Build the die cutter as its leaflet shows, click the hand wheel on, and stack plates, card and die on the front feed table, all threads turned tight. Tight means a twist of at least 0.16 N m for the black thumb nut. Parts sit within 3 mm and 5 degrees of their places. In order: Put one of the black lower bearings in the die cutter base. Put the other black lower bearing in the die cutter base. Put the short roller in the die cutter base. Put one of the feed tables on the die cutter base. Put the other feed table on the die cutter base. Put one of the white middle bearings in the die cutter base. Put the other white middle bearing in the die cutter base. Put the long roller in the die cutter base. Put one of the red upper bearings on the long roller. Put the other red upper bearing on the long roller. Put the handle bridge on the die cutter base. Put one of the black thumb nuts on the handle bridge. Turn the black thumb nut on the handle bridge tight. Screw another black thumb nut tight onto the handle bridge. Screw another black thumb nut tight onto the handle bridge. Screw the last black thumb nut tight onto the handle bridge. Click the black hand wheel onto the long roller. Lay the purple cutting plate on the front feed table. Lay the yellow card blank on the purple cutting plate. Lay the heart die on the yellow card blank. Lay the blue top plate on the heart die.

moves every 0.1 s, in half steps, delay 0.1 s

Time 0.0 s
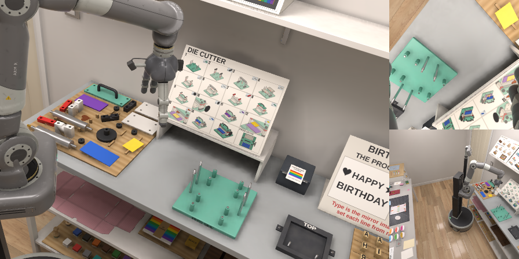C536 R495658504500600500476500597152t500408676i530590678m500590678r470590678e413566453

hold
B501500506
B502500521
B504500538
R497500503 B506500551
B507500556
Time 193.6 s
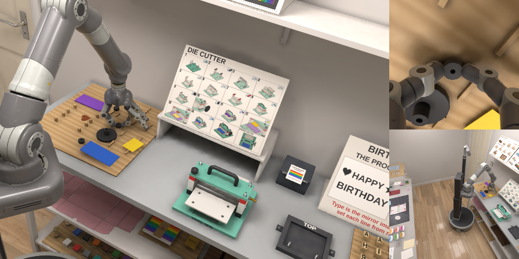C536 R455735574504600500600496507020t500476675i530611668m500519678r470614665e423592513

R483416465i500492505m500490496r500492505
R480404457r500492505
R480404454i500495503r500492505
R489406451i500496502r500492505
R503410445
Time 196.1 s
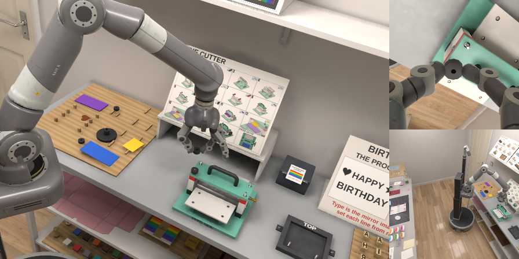C536 R539694491504600500600496506020t500477676i530595676m500520677r470595676e449581475

R589502438
R589500438e562542495
R589502438
R589510441
R583524444499502499500
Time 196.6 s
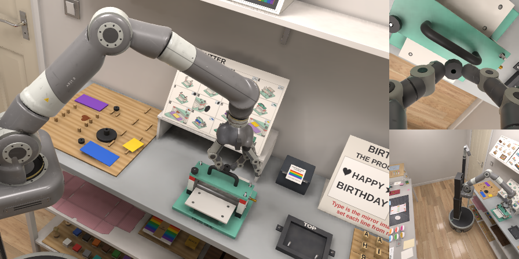C536 R561694475504600500600496506020t500477676i530595676m500520677r470595676e468594471

R571538451
R544542470
R517536488
R501518499
hold
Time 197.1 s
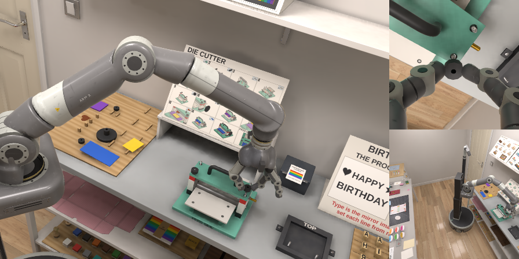C536 R574704465503600500600497505020t500477676i530595676m500520677r470595676e478604469

R500500503
hold
hold
hold
R500502500
R501506499501500499500
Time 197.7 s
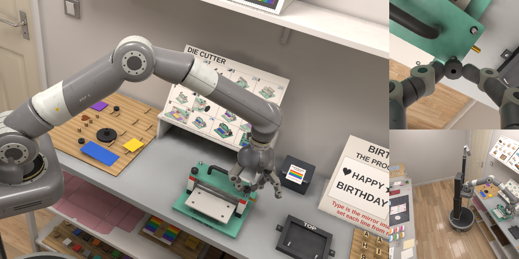C536 R574704466504600500600496505020t500477676i530595676m500520677r470595676e478603469

R501510499
R500510500
R500508500
R500508500
R500508500
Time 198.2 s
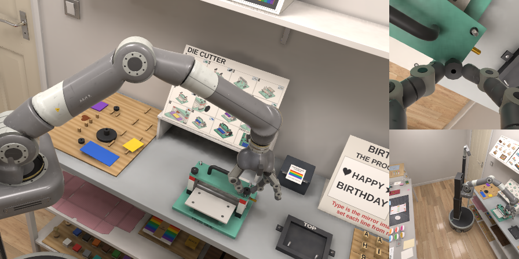C536 R575706466505600500600495505020t500477676i530595676m500520677r470595676e478604469

R500510500
R500510500
R499508499
R499506499
hold
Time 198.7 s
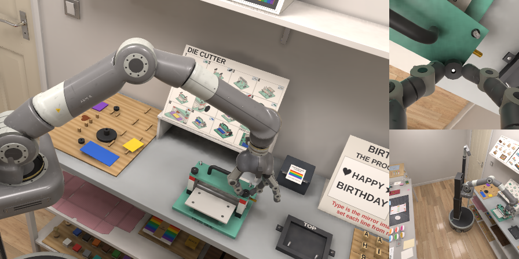C536 R575709466505600501600495505020t500477676i530595676m500520677r470595676e479605469

hold
Rt500505498m500492497r500499501
R500502500t500502499m500497499r500499500
Rt500499500m500501500r500500499
Rt500498500m500502500r500501500
Rt500497500m500503500r500501500
Rt500497500
Rm500502500
Ri500511494m500502500r500511495
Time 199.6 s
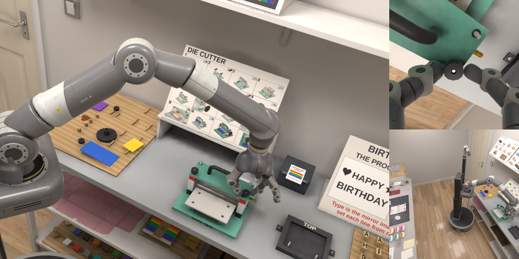C536 R574709466505600500600495505027t500473676i530595676m500524678r470596676e479605469

Rt500499500i500517491r500517491
R492498500499500504500i500517490r500517490
R480496498499500510500i500516490r500515490
R473498480i500514490r500513490
R473500461
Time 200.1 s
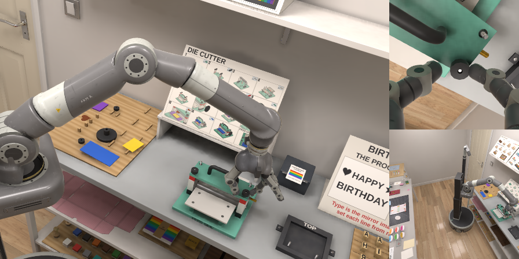C536 R571709463501600500600499506038t500473676i530621661m500534679r470621661e478604468

R513500468m500492499
R563500491m500489498
R567504514i500501499m500496499
R515504531i500501499m500499500r500505496
R486498547501500499500i500501499m500501501
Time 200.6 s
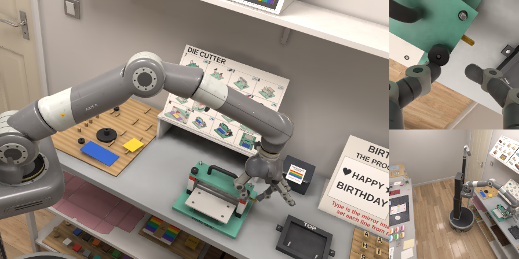C536 R579709461500600499600500505030t500470676i530622659m500524678r470621661e484612466

R502500565i500502498
R505500559t500505499i500503497m500501500
R467502526t500510498
R426498494t500506499
R450494477t500502500i500504496
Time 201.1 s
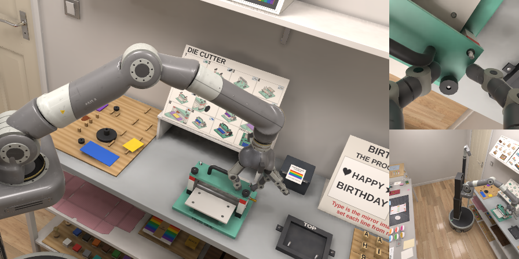C536 R571709471500600500600500505029t500473676i530622660m500525678r470625657e478605471

R503498465t500499500
R514504447
R492500432m500497499
R508498453m500492498
R558500488m500489498
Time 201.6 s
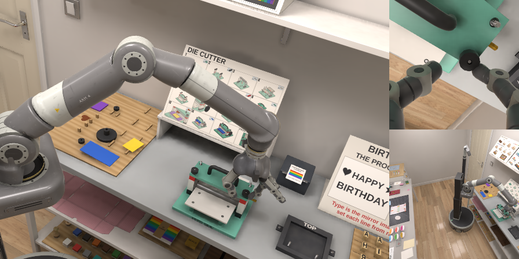C536 R571708460501600501600499505032t500472676i530622660m500528678r470625657e479604466

R573506516m500496499
R525504532m500500501
R486496544
R498498564t500502500
R506500563t500505499
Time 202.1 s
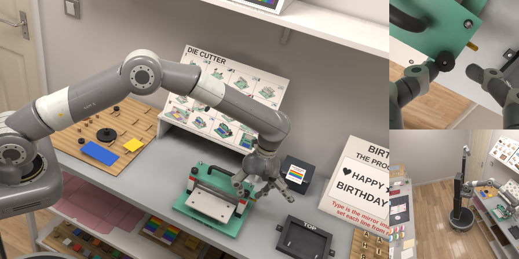C536 R578708467500600500600500505037t500465677i530622660m500525679r470625657e484612468

R471502531t500509498
R428500498
R446494476t500502500m500499499
R498498465t500499500
R514504450
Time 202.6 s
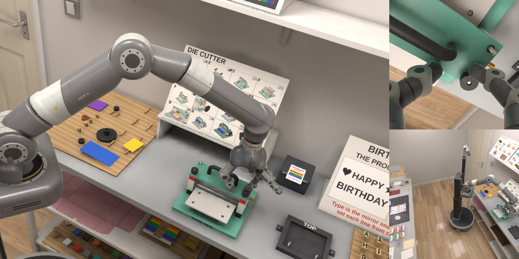C536 R571709468501600501600499506033t500473676i530622660m500529679r470625657e478604469

R492500435t500499500m500497499
R506498450m500492498
R553498484m500488497
R574504512m500495499
R528506529m500500501
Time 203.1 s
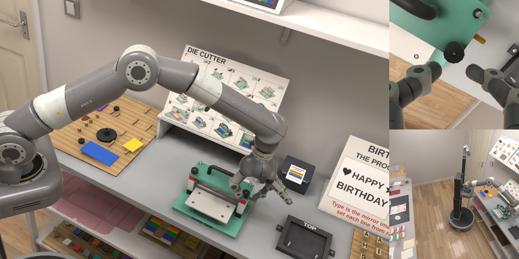C536 R579709461500600500600500505029t500471676i530622660m500524677r470625657e484612465

R487498543
R496498562t500502500
R508500565m500501500
R475502532t500509499
R429500499t500507499e451436517
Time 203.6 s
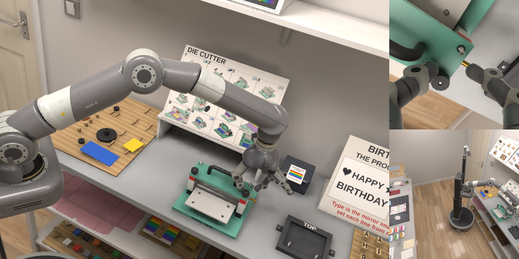C536 R576709472500600500600500506031t500471676i530622660m500526678r470625657e482610470

R441494478t500502500
R496498466
R516504451t500499500
R495502432m500498500
R503500445m500494499
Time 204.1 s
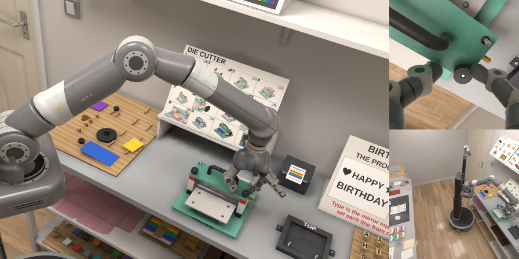C536 R570709463501600500600499506038t500473676i530622660m500535680r470625657e477603468

R548500482m500488498
R575504510m500495499
R535506527m500499500
R490498540m500501500
R493498560
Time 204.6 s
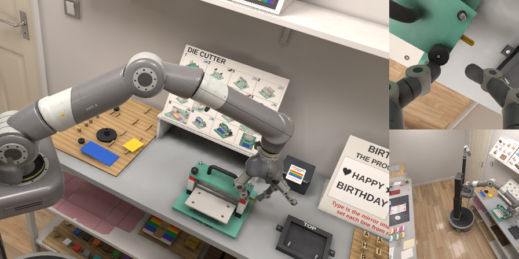C536 R578709462500600500600500505032t500469677i530622660m500524678r470625657e484611467

R516502567t500504499
R523504543t500508498m500501500
Rt500509498
R500496494t500503499
hold
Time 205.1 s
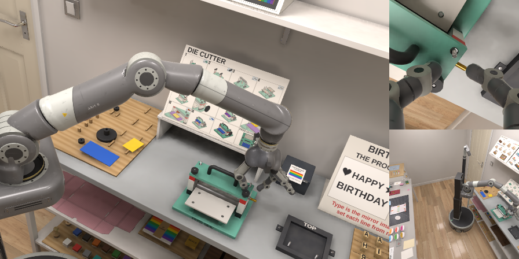C536 R580709472500600500600500505029t500473676i530622660m500526678r470625657e485614470

Rt500499500
hold
R500500497
R501502496
hold
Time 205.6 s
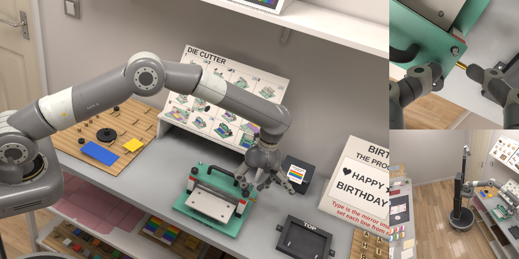C536 R581709472500600500600500505030t500473676i530622660m500526678r470625657e485614470

hold
R462502491t500499501
R426502485
R443496479
R489498479
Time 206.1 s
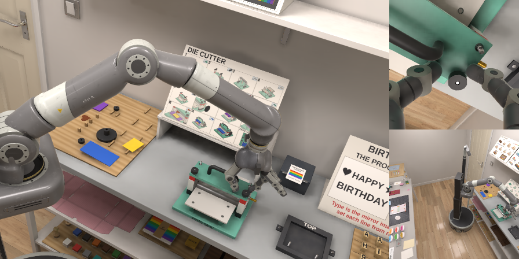C536 R570709469501600501600499505034t500472676i530622660m500529679r470625657e478604470

R512504470m500496499
R507500463m500495499
R493498466m500495499
R491500472t500501499m500493498
R518502484m500492498
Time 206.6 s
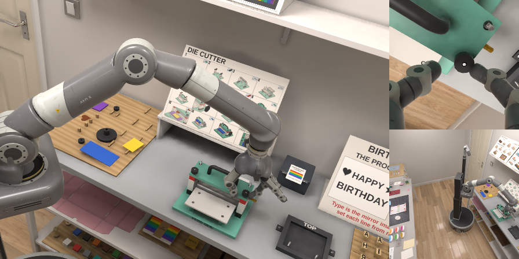C536 R571709461501600500600499505034t500472676i530622660m500529679r470625657e479604467

R554500498m500492498
R543502513m500499500
R508502521m500502501
R490496529m500503501
R495500537t500501500
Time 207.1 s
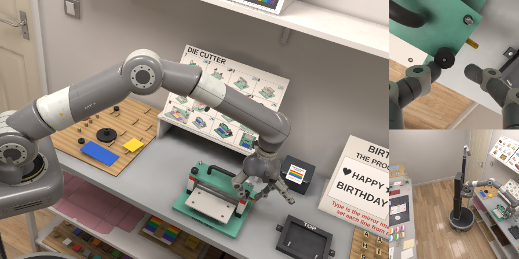C536 R577709464500600500600500505032t500470676i530622660m500525678r470625657e483610467

R505500538
R511500535t500505499
R484500520t500507499
R448500503t500508499
R456496489t500504499
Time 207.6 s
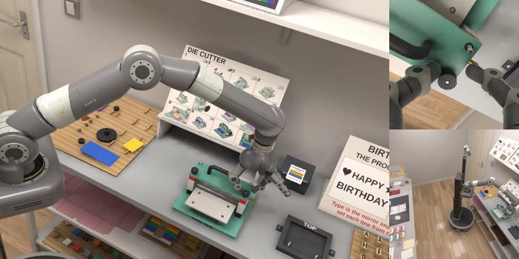C536 R573709470500600500600500505029t500473676i530622660m500525678r470625657e479606470

R492496482t500501500
R510502471t500498500
R507500463
R495500465m500495498
R489500471
